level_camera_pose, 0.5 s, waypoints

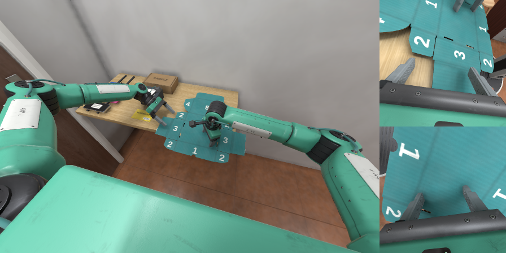R 94 569 385, -5 99 10, -31 -11 94, 80. L -121 554 515, 71 63 -31, -30 -14 -95, 110. Base. Head 15 51. Camera 586, 0 78 63, 100 0 0
R524642346495599510469489594080 L470639379571563469470486405110 B500500500 E500500

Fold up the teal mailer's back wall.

R523643346500596529467472590079 L477639377
